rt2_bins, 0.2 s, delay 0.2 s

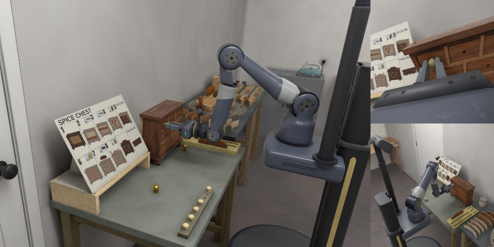R 606 134 199, 100 0 0, 0 -100 0, 18. Base. Camera 75 1302 685, 34 -88 -35, -92 -38 5

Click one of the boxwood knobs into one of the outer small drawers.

0 128 128 128 128 128 128 183 128 128 128
